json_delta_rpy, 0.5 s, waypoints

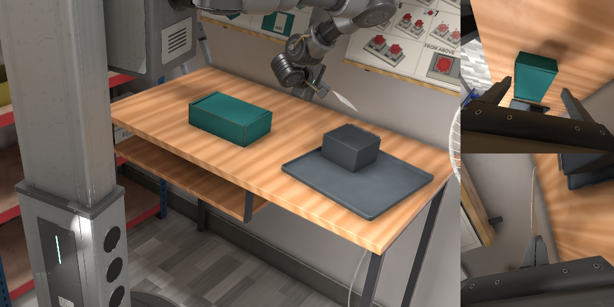R 605 -351 955, 82 -32 -48, -44 17 -88, 0. L 518 38 972, -5 -40 -91, 98 -19 3, 100. Base. Camera -852 -721 1584, 78 36 -51, 44 -90 5

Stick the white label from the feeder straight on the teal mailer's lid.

{"right": {"position": {"x": -7.5, "y": 82.0, "z": -0.6}, "rotation": {"roll": -0.2, "pitch": -0.8, "yaw": 31.4}}, "left": {"position": {"x": -0.1, "y": -0.4, "z": 0.2}}}
